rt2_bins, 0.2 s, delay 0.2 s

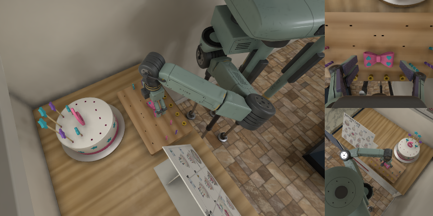R 523 175 943, 0 1 -100, 38 -93 0, 104. Base. Camera 553 539 1591, -9 -46 -88, -99 16 1

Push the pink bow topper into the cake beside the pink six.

0 128 128 127 128 128 128 34 128 128 128
